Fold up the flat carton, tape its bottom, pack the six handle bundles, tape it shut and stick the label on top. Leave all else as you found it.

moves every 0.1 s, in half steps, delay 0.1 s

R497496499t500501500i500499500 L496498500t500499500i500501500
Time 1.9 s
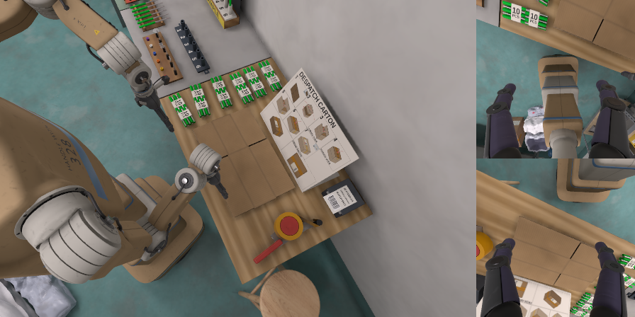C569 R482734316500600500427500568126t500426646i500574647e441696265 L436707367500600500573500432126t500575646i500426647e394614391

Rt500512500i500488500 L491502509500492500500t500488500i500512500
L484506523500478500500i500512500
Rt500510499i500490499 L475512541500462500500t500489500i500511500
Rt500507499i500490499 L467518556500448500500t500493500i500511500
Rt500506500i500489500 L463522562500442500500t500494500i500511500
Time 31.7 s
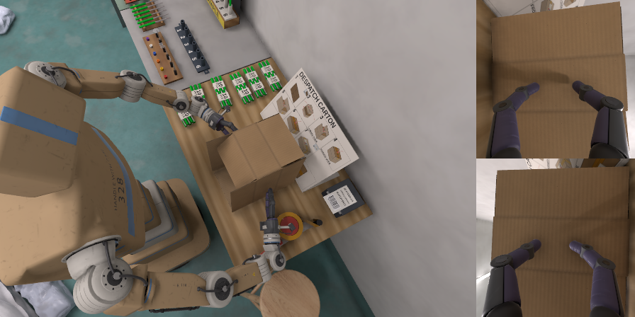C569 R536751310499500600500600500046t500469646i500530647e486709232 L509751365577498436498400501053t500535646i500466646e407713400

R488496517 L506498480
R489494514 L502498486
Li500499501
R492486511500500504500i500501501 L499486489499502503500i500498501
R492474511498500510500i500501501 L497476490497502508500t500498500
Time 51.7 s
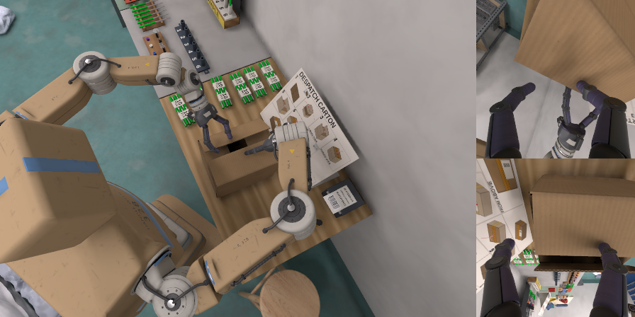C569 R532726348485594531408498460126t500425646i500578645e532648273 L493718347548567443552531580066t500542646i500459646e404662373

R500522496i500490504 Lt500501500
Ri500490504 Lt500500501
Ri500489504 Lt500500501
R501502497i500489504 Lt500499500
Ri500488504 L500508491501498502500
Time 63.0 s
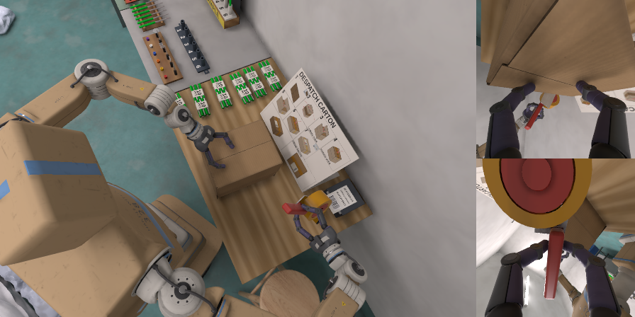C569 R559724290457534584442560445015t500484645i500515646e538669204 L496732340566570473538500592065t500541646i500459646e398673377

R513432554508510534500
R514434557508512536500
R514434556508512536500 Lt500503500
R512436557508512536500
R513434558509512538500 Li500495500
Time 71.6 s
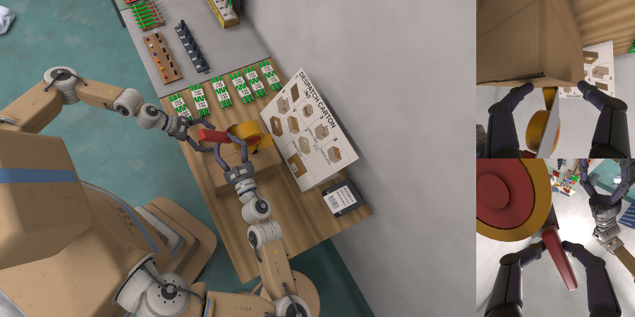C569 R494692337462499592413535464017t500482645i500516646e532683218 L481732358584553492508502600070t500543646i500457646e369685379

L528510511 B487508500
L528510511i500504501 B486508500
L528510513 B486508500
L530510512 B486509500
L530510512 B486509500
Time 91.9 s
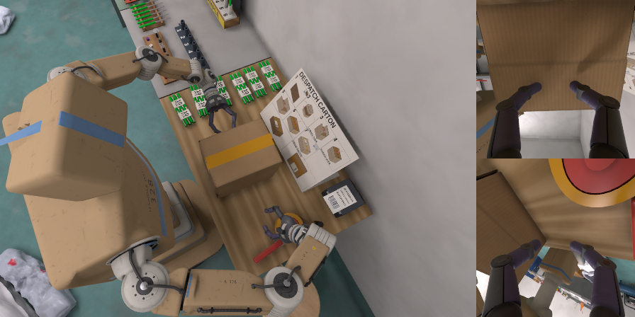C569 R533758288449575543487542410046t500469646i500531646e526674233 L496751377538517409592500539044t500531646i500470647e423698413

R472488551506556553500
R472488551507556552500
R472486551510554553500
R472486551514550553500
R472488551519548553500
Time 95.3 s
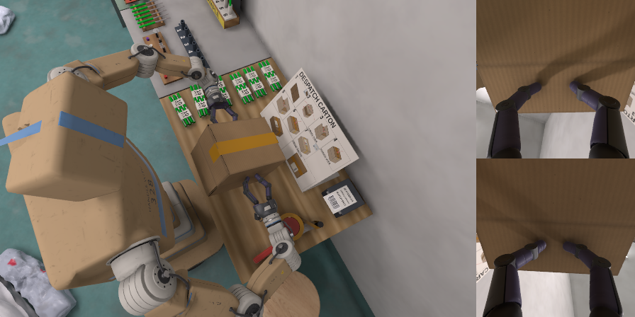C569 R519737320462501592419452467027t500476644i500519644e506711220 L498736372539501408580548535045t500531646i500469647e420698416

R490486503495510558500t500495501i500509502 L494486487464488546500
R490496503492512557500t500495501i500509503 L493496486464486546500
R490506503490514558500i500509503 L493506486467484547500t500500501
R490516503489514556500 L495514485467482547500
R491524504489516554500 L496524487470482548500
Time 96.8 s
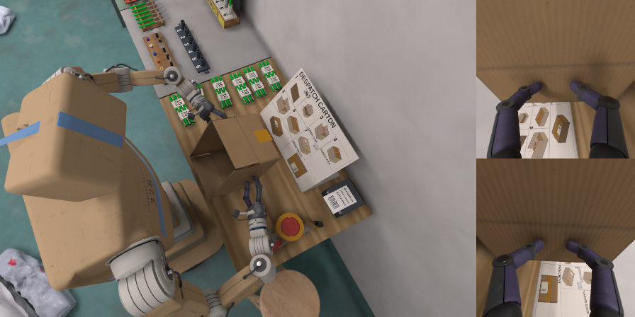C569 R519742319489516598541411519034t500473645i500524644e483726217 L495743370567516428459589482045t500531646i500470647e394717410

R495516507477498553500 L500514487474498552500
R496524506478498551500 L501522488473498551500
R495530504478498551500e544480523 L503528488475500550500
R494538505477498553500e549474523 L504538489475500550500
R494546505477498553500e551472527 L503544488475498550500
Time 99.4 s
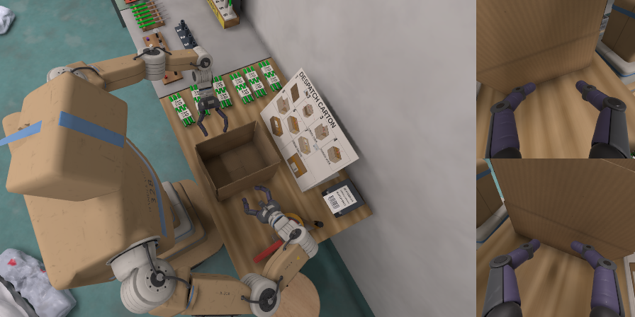C569 R520758309449557565568480571049t500467646i500532647e518697230 L482763382520558421402517488064t500541646i500460647e430693411

R491464471513434463500e532422542 L430492538521558474500e491446531
R491464471516434464500e524426540 L429492541520560473500e486444531
R489464472519434466500e518432533 L428492539517558472500e484450528
R489464472520434468500e511436528 L426492540516558472500
R487464473520434468500 L425492543515558471500
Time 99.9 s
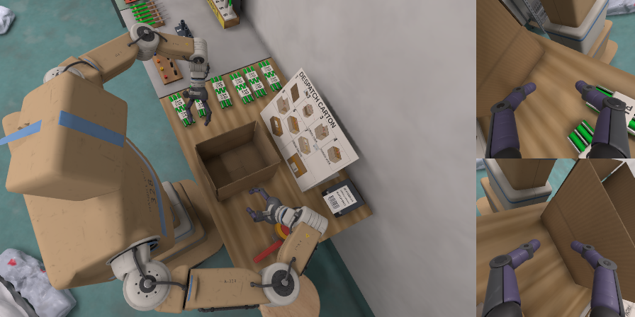C569 R519750301440569540506454589049t500467646i500532647e525677236 L464762393496571430417537543063t500540646i500460647e424680421

R487466473522434467500 L422494546516558468500
R487464473523434469500 L421494547516558468500
R488464470523434469500 L418492546516558468500
R489464472523434469500 L419492548516558468500
R488466470522436467500 L421494547517556470500
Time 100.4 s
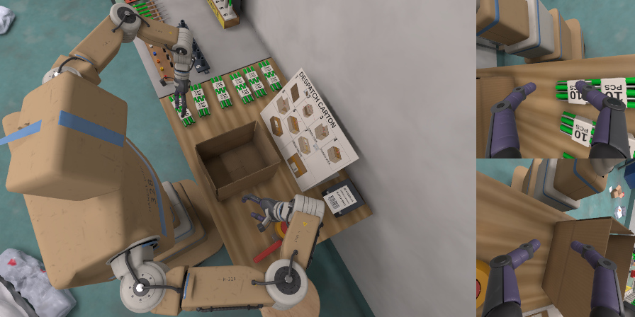C569 R516741294444580520443445562049t500467646i500532647e527663237 L443761406485583447464546582063t500540646i500460647e410669430

R488466470519436466500 L422494545519556471500
R491466471517434467500e493442490 L422494542521556470500
R490464469515432466500e488432494 L424496541524558471500
R488464470510432466500 L433500537525556473500
R488464470508434465500 L443502530528556475500
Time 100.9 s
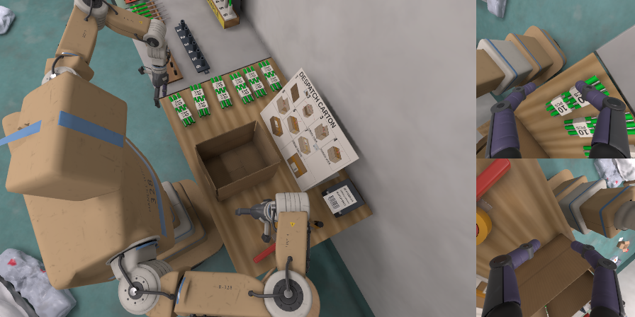C569 R515733286463593506407463506049t500467646i500532647e525649232 L422761419489595471522531592063t500540646i500460647e386663434

R489468472503436465500 L457502521530554479500
R490472474501446470500e487456504 L470502512527546482500
R493480481499460479500e486458509 L483502506523532487500
R496486487498476487500e487466511 L492502502514518493500
R497494495497490495500 L497500499
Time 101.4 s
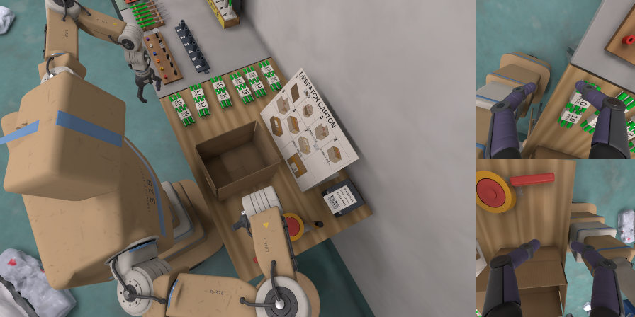C569 R513726279490599497411489456049t500467646i500532647e522636231 L412763425500600497563503578063t500540646i500460647e367664431

R498496496 L499498498503502501500
hold
hold
hold
R499498498
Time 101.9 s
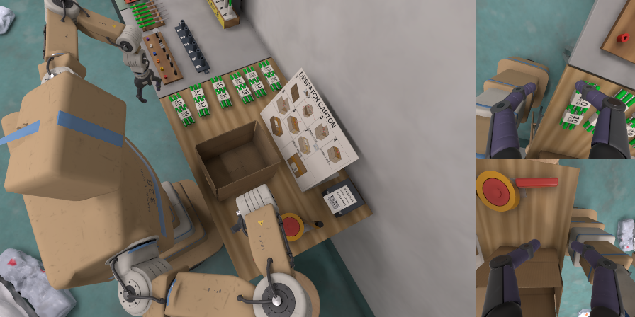C569 R513725279492600496413491452049t500467646i500532647e521634232 L412763425500600500566500575063t500540646i500460647e367664431

R501500497 L501496497
R500500496
L500498496
hold
hold
L499496498
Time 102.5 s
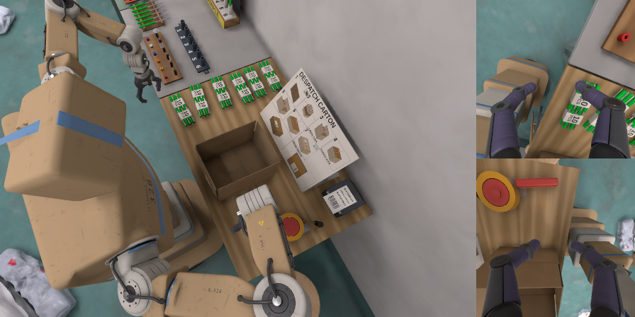C569 R513725278492600496413491452049t500467646i500532647e521634232 L412763425500600500566500576063t500540646i500460647e367664431

B498500492
B494501476
B489503459
B486504445
B484504437
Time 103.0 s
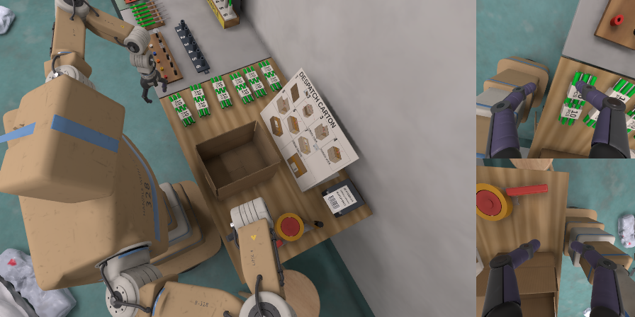C569 R508725269492600496409491460049t500467646i500532647e514634224 L420763424500600500572500570063t500540646i500460647e373664434

B483504435
B484504437
B487504448
B490503461
B494501480
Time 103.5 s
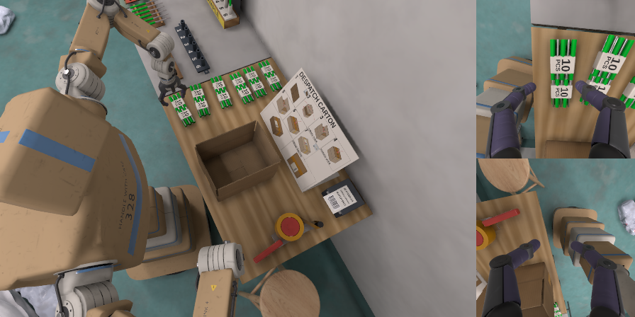C569 R492725248491600498402491480049t500467646i500532647e487634202 L439763418500600500585500553063t500540646i500460647e397664438

hold
hold
hold
hold
L499500498
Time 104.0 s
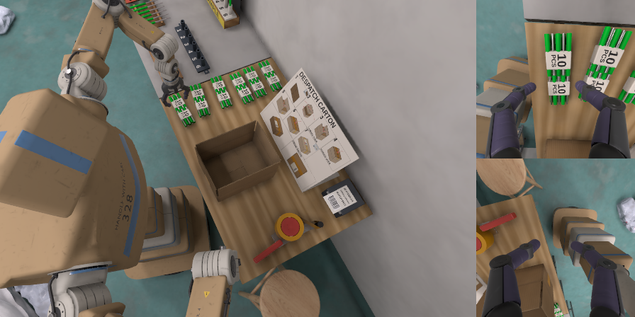C569 R490725246491600498402491482049t500467646i500532647e482634200 L441763418500600500586500551063t500540646i500460647e401664438

L504522498
L509546496500502500500e533518495
L509554496e530528494
L505552497
L501546497
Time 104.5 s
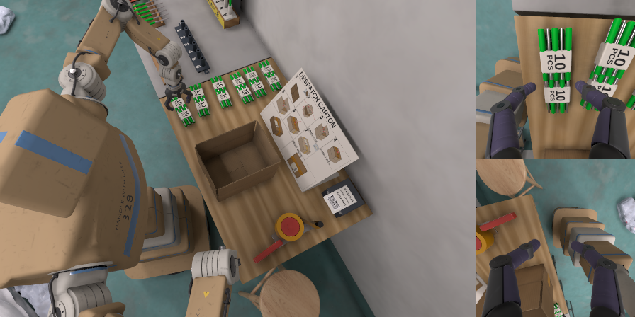C569 R490725247491600498402491482049t500467646i500532647e482634200 L443773417499600500587501550063t500540646i500460647e405667437

L499536498501502497500
L497520499
L497504499
L499498498
hold
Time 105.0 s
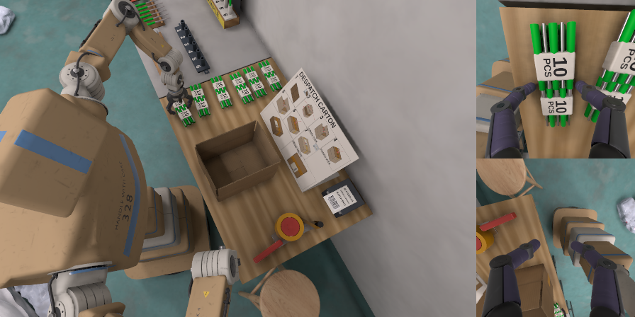C569 R490725247491600498402491482049t500467646i500532647e482634200 L443780417500600500587500549063t500540646i500460647e409671436

Lt500494500i500506500
Lt500488500i500512500
Lt500497499i500505499
Lt500486497i500521495
Lt500474491i500538485
Lt500464486i500549476
hold
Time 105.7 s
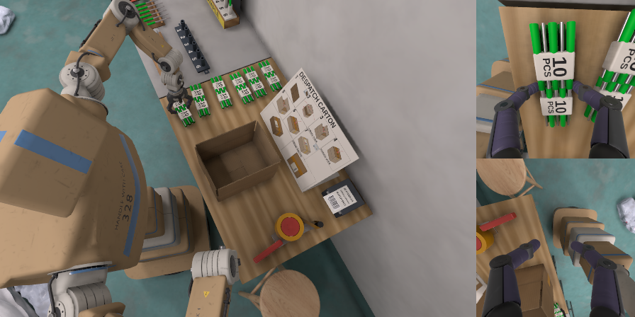C569 R490725247491600498402491482049t500467646i500532647e482634200 L443780417500600500587500549048t500533645i500468646e409671436

Lt500464485i500550475
L499490498t500464486
L499464498
L500434496497500499500
L513406481489500496500
L529384464481500493500
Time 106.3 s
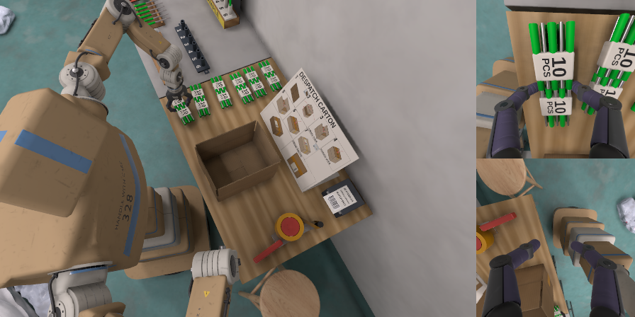C569 R490725247491600498402491482049t500467646i500532647e482634200 L443773417501600499587500549047t500532645i500468646e405669437

L543384446481502493500
L551394435484502494500
Re501500502 L558402423489502496500e558466492
L563408414492502497500e577458485
L565418409
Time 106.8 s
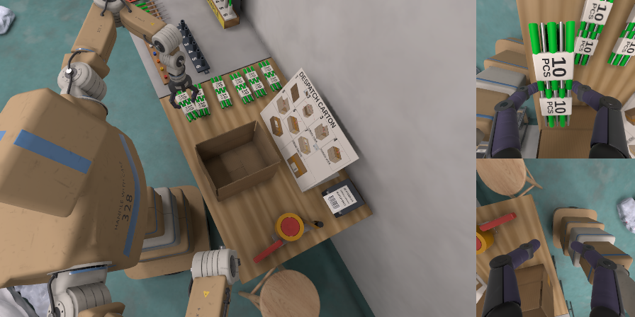C569 R490725247491600498402491482049t500467646i500532647e482634200 L455746403507599486588501548047t500532645i500468646e406661437

L566424406496502500500e600450463
L569430400498502501500e608438448
L569438395500502500500e606440435
L570448391502504499500e605446418
L566458393503504501500e596446405
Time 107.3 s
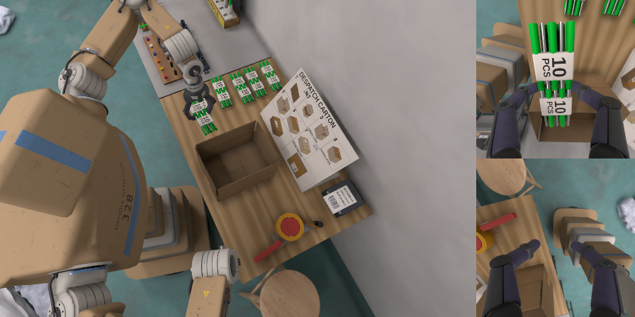C569 R490725247491600498402491482049t500467646i500532647e482634200 L474727378507598484588502547047t500532645i500468646e432647426

L568466387505504502500e595454388
L566480384510504502500e590470374
L558500385512504503500e584492362
L547518395515504504500e569504358
L526532425515504504500e545506381
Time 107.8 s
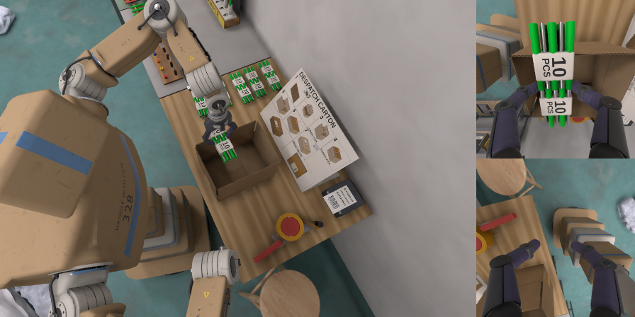C569 R490725246491600498402491482049t500467646i500532647e482634200 L492721349503600491590501544047t500532645i500468646e457637396

L508534461512504503500e523504418
L499520489
L496506500502502499500
hold
hold
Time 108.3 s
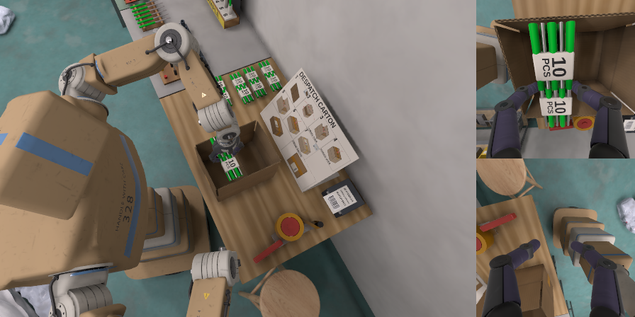C569 R490725246491600499402491482049t500467646i500532647e482634200 L496728338500600500591500542047t500532645i500468646e464638378

hold
hold
L497498504
L498498505
hold
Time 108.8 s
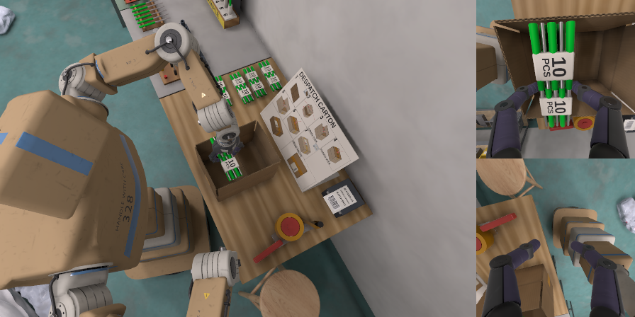C569 R490725246491600499402491482049t500467646i500532647e482634200 L496728338500600500591500541047t500532645i500468646e464638378

hold
hold
L496544502
L496590502
L498612501
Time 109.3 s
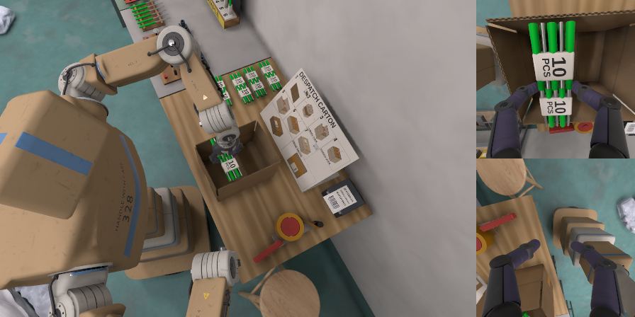C569 R490725246491600499402491482049t500467646i500532647e482634200 L496735339500600500591500541047t500532645i500468646e464640378

L498614501
L496610502
L496606502
L496602502e504570476
L499590503
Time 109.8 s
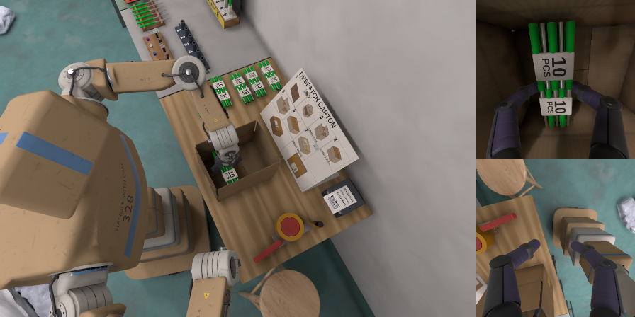C569 R490725246491600499402491482049t500467646i500532647e482634200 L496765339499600500591500541047t500532645i500468646e469661375

L498566501
L496544502
L496518502
hold
hold
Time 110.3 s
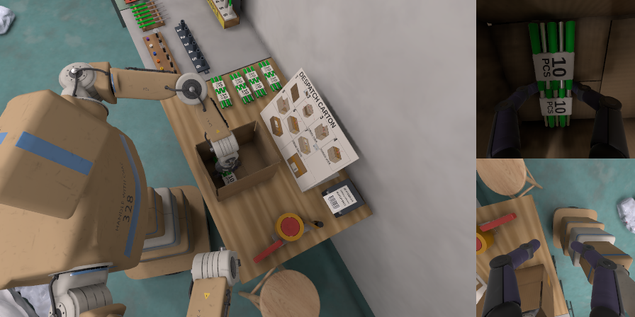C569 R490725246491600499402491482049t500467646i500532647e482634200 L496778339500600500591500541047t500532645i500468646e468672370

hold
L498498501t500473491i500540484
Lt500490498i500515497
Lt500501500i500499500
Lt500503500i500497500
Lt500504500i500496500
Lt500506500i500495500
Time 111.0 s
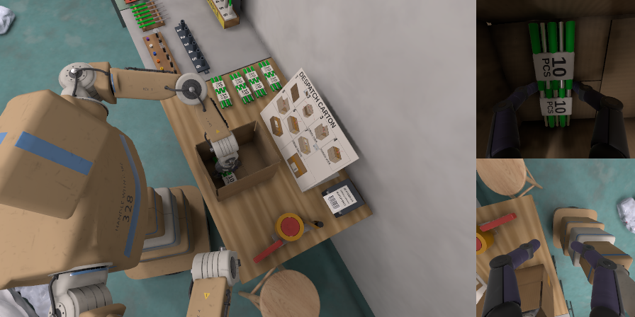C569 R490725246491600499402491482049t500467646i500532647e482634200 L496778339500600500591500541053t500535645i500465646e468672370

hold
hold
L496494502
L496482502t500500501
L497466504
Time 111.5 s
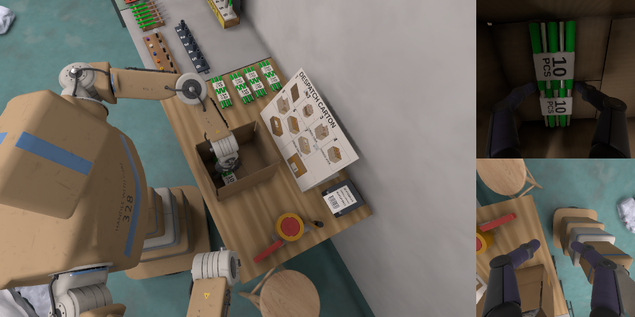C569 R490725246491600499402491482049t500467646i500532647e482634200 L496778339500600500591500541063t500540645i500461646e468672370

L498440501
L498414501
L498404501
L496404502
L496404502
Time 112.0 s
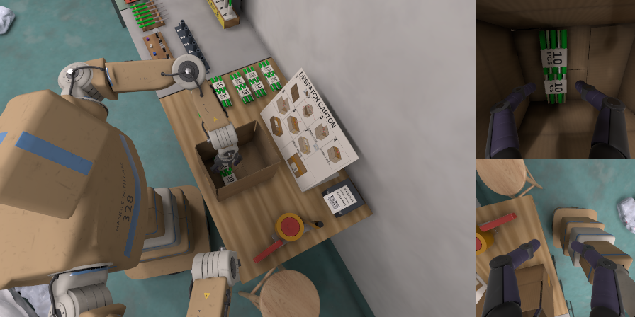C569 R490725246491600499402491482049t500467646i500532647e482634200 L496759339501600500591499541062t500540646i500461646e469660375

L496404502e490434507
L496406502e487434502
L495406509
L485418552
L474430599
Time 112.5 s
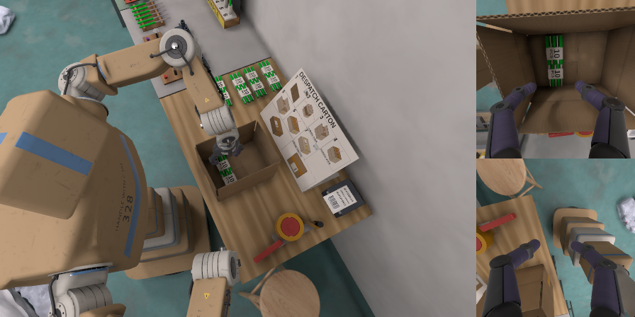C569 R490726246491600499402491482049t500467646i500532647e482634200 L496734340501600500591499541062t500540646i500461646e465643378

L466456627498502501500
L461478636500504500500
L459506635
L458526629502504499500e441514589
L455542628
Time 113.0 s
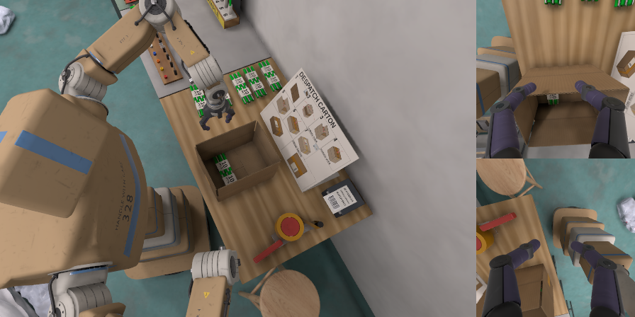C569 R490725246491600499402491482049t500467646i500532647e482634200 L486728373501600500592499540062t500540646i500461646e451637406

L454552622503504496500
L452560617503504496500
L452562612503504496500e428560568
L453566609503504496500e425568561
L452570612505504496500e422572551
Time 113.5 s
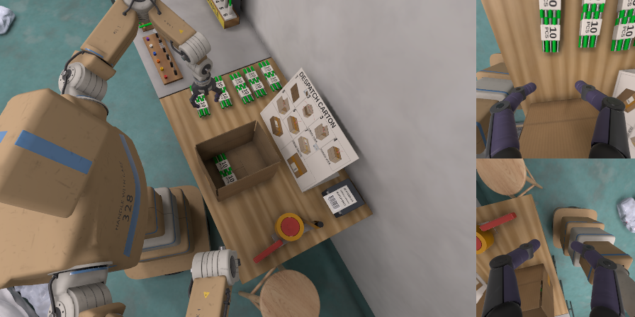C569 R490725246491600499402491482049t500467646i500532647e482634200 L474743405504600500593496536062t500540646i500461646e432647427

L454570607504504494500e425562538
L456568597504504494500e435554527
L466554572505504493500e454536515
L479536544505504493500e472524507
L491516518
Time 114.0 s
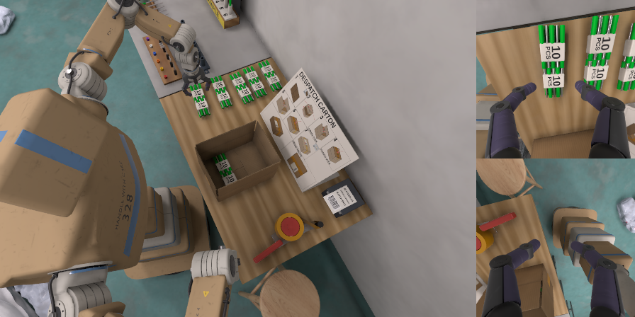C569 R490725247491600498402491482049t500467646i500532647e482634200 L464761429509600503594491532062t500540646i500461646e413662436

hold
hold
L499496498
L499502498
L499524498
L499546498500502500500
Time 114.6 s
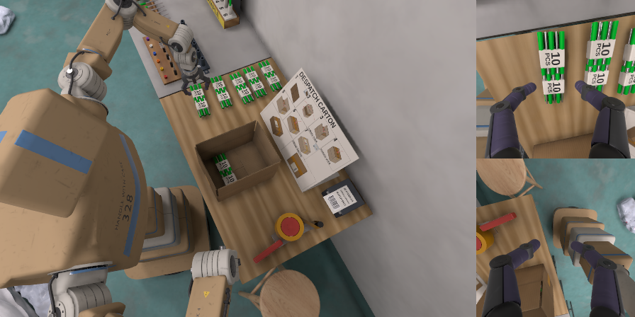C569 R490725247491600498402491482049t500467646i500532647e482634200 L463763431510599503594489532062t500540646i500461646e411664437

L499554498
L499550498
L499544498
L497538499
L496520497
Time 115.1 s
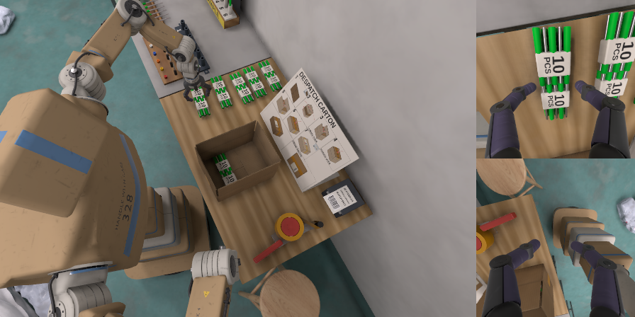C569 R490725247491600498402491482049t500467646i500532647e482634200 L464776431510599503595490531062t500540646i500461646e416669435

hold
L499496498
hold
Lt500494500i500506501
Lt500497499i500505500
Lt500485497i500522496
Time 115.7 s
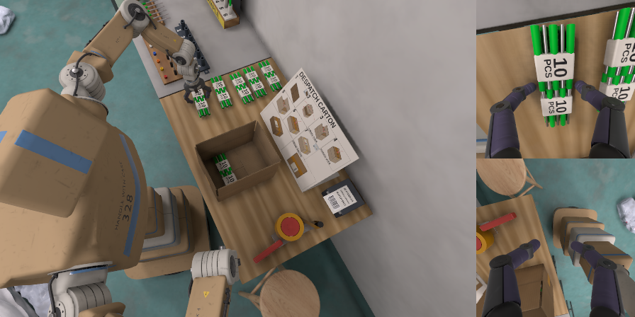C569 R490725247491600498402491482049t500467646i500532647e482634200 L463779431510599503594489531060t500539646i500461646e417671434

Lt500495500i500505500
Lt500495500i500507499
Lt500481495i500527492
Lt500469488i500545480
Lt500465486i500549475
Lt500464486i500551475
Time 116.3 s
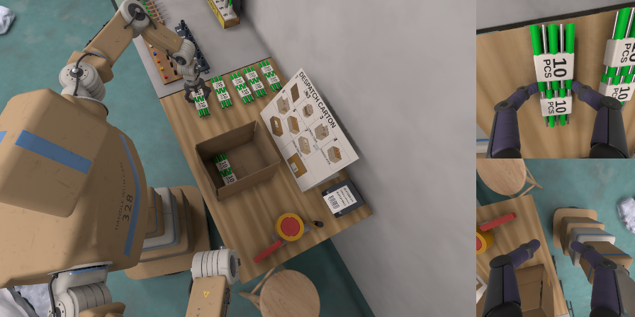C569 R490725247491600498402491482049t500467646i500532647e482634200 L463779431510599503594489531048t500532645i500468646e417671434

hold
L498490496t500465486i500551474
L498466496
L502434495497500499500
L516406474486500494500
L532392451474500488500
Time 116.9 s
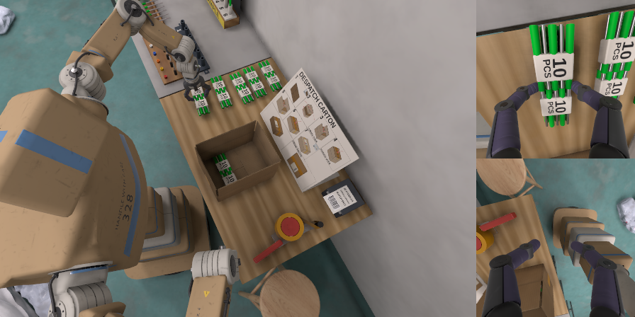C569 R490725247491600498402491482049t500467646i500532647e482634200 L464773431510599503594489531047t500532645i500468646e414668436

L545396432475498490500
L552404419481498493500
L560410409488498497500
L559416405490498498500
L557418402
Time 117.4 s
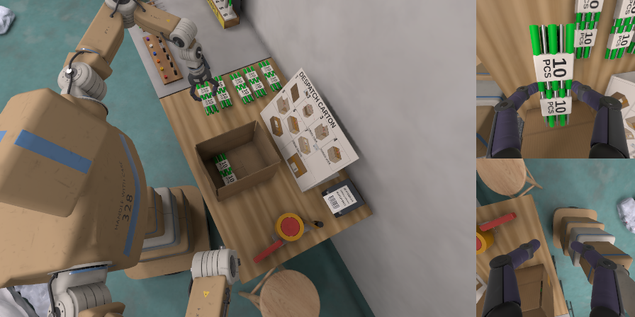C569 R490725247491600498402491482049t500467646i500532647e482634200 L476748413518597486593488534047t500532645i500468646e414661436

L556420400497498499500
L558424399500496500500
L557430397501496502500
L559436392504498503500e596444423
L561444386506496504500e598432399
